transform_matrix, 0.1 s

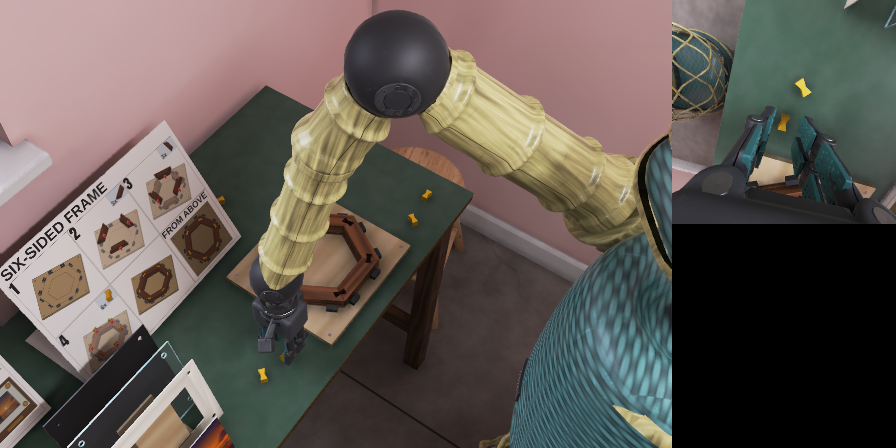R 602 -45 54, 0 0 -100, 97 -23 0, 32. Base. Camera 291 537 1314, 20 -56 -81, -94 -34 0
matrix: 0.228 0.974 0.002 0.602 0.974 -0.228 0.003 -0.045 0.003 0.001 -1.000 0.054; gripper: 0.032
base: 0.000 0.000 0.000

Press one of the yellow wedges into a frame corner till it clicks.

matrix: 0.228 0.974 0.003 0.602 0.974 -0.228 0.003 -0.045 0.004 0.002 -1.000 0.054
